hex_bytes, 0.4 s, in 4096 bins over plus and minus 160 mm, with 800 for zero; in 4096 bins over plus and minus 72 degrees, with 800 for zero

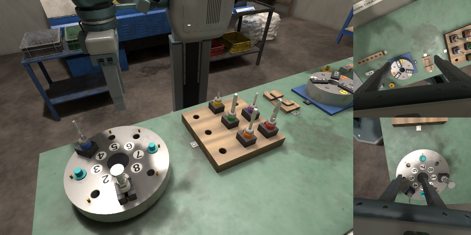R -148 287 396, 0 100 0, 21 0 -98, 60. L 549 166 513, 0 100 0, -98 0 -19, 128. Camera 481, -2 67 74, 100 3 0

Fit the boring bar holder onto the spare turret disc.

CBE85777080680A47D88B7FF7FF800800800800000
